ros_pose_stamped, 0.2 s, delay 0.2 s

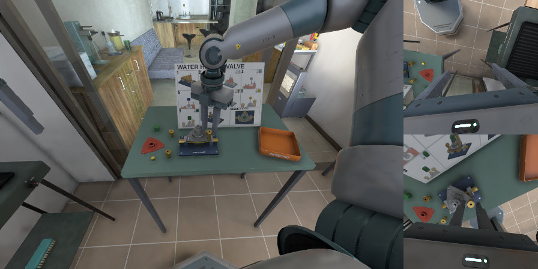R 505 -215 116, 0 0 -100, -83 -55 0, 32. L 542 315 236, 0 0 -100, 0 100 0, 128. Camera 132 -31 468, 68 -28 -68, -38 -93 0
right_pose: {position: {x: 0.5047, y: -0.2152, z: 0.1156}, orientation: {x: -0.881, y: 0.473, z: -0.001, w: 0.002}}
right_gripper: {position: 0.0321}
left_pose: {position: {x: 0.5423, y: 0.3153, z: 0.2357}, orientation: {x: 0.000, y: -1.000, z: 0.000, w: 0.001}}
left_gripper: {position: 0.1280}

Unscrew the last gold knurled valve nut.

right_pose: {position: {x: 0.5050, y: -0.2160, z: 0.1054}, orientation: {x: -0.732, y: 0.681, z: 0.000, w: 0.000}}
left_pose: {position: {x: 0.5426, y: 0.3150, z: 0.2356}, orientation: {x: 0.000, y: -1.000, z: -0.001, w: 0.001}}
